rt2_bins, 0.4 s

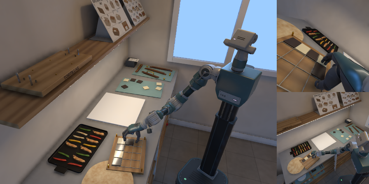R 590 -369 43, 19 -8 -98, 59 -78 18, 63, tips 15 8 125, 24 86 125, 6 86 126, -10 40 65, -21 39 58. Base. Camera 1265 270 1009, -64 -56 -53, -67 74 3

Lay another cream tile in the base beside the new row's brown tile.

0 127 127 133 128 128 128 89 128 129 128 128 128 128 128 128 128 128 128 128 128 128 128 128 128 128
